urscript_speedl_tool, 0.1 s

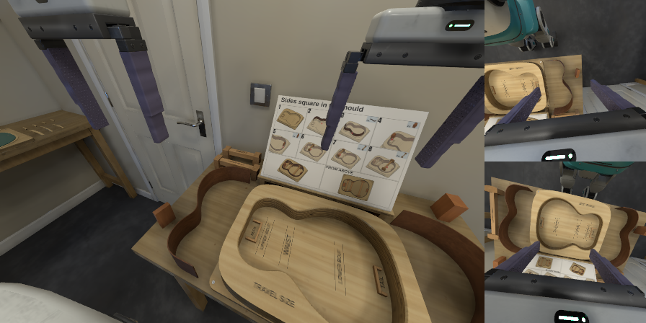R 211 143 220, 0 100 0, -94 0 34, 128. L -195 119 252, 0 100 0, -94 0 34, 128. Base. Head 20 37. Camera 499, 0 61 79, 100 0 0

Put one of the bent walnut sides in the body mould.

speedl(in_tool([0.000, 0.000, 0.000, 0.00, 0.00, 0.00]), a=5) # right
rq_move(0) # right
speedl(in_tool([0.000, 0.000, 0.000, 0.00, 0.00, 0.00]), a=5) # left
rq_move(0) # left
set_base([0.114, 0.001, 0.34])
set_head([0.00, 0.00])
